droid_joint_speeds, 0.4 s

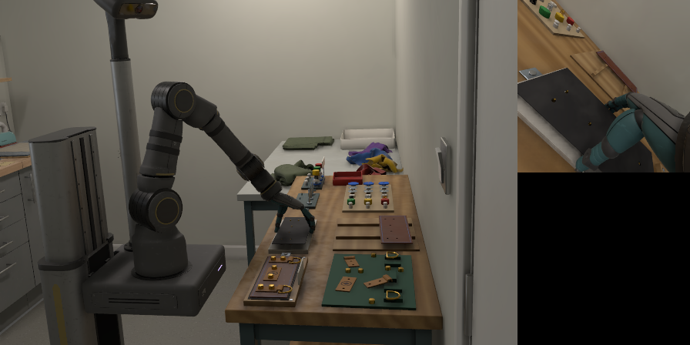R joints -51 10 2 128 -66 32 108, 357 269 23, 3 3 -100, 100 1 3, 81, tips 13 -10 103, 18 90 104, 4 88 105. Torso joints 524. Base. Camera 585 -1309 546, -19 96 -22, 98 19 -6

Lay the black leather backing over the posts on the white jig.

[0.01, -0.06, 0.02, -0.01, 0.09, 0.03, -0.11, 0.11, 0.000, 0.000, 0.000, 0.000, 0.000, 0.000, 0.000, 0.000, 0.000, 0.000, 0.000, 0.000, 0.000]
